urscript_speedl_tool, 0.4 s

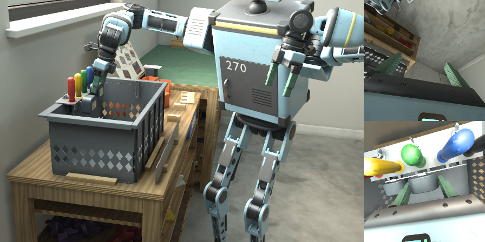R -307 438 1472, -27 96 5, 15 -1 99, 68. L 320 320 1177, -20 98 -5, 24 0 -97, 110. Base. Camera 703, 2 36 93, 100 -5 0

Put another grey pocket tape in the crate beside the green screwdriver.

speedl(in_tool([-0.005, -0.001, 0.023, 0.00, 0.00, 0.00]), a=5) # right
rq_move(136) # right
speedl(in_tool([0.000, 0.000, 0.000, 0.00, 0.00, 0.00]), a=5) # left
rq_move(0) # left
set_base([0.000, 0.000, 0.000])
